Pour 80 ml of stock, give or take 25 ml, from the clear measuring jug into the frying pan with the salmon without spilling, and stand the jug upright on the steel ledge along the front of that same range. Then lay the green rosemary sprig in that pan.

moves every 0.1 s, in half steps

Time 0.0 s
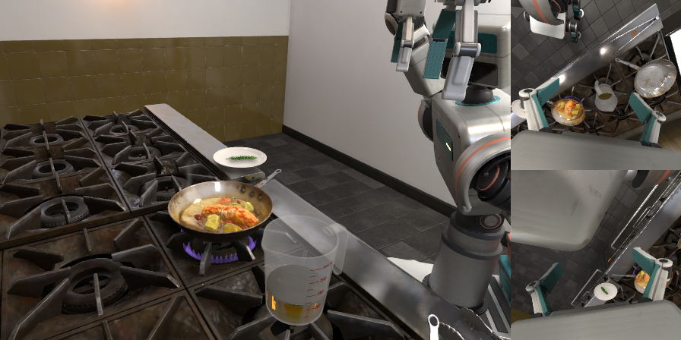C525 R590535489500600500476500403144e615509560 L568528386500600500476500403144e637507367

hold
L494506498496508499500
L488516496488520499500
L479526495482532497500
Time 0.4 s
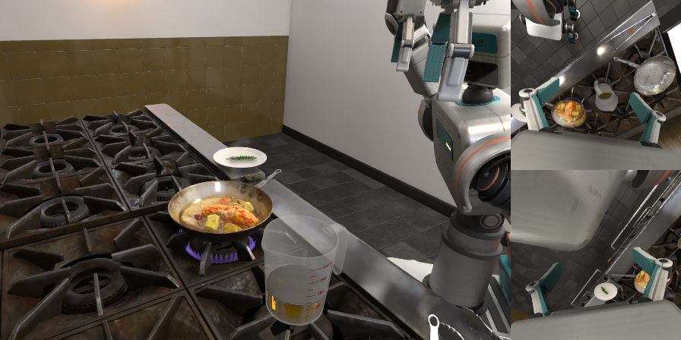C525 R591535489500600500476500403144e615509560 L567529386500600497470497405144e636507367

L475530494478538497500
L475532494478542497500
L475530494478542497500
L475530494478542497500
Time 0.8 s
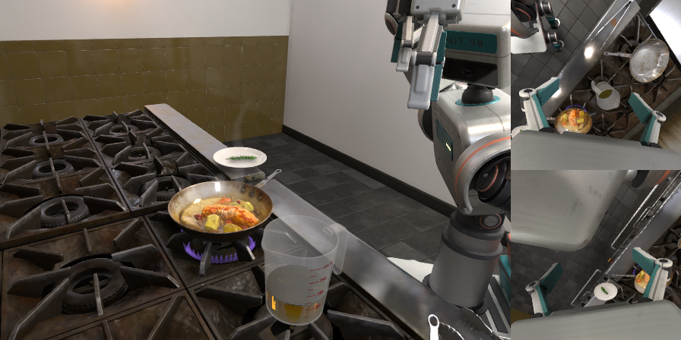C525 R590535489500600500476500403144e615509560 L563534385500599484448486416144e633507368

L473530493478540497500
L472532495478540497500
L472530495478540497500
L475530494478540497500
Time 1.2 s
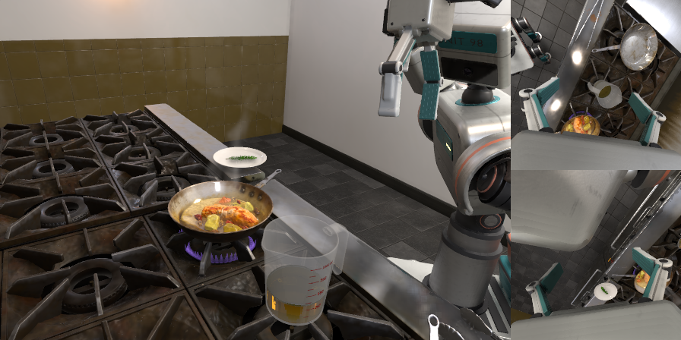C525 R590535489500600500476500403144e615509560 L558539384497596471430477432144e631507367

L475530494478540497500
L475530494478540497500e484512484
L472530495478542497500e485514482
L472530495478540497500
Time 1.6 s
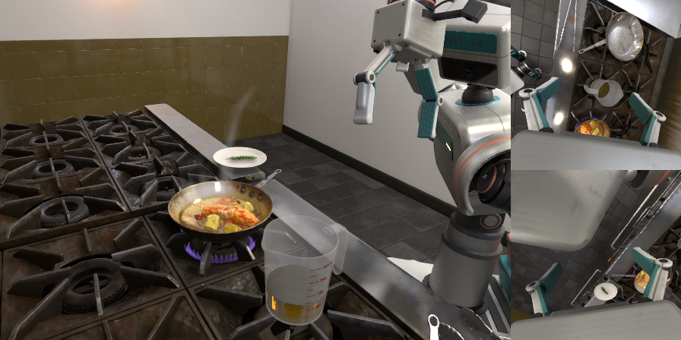C525 R590535489500600500476500403144e615509560 L553545383491591460416472455144e628508365

L472530495478540497500
L473530496478540497500
L473530496480542498500
L472530495480542498500
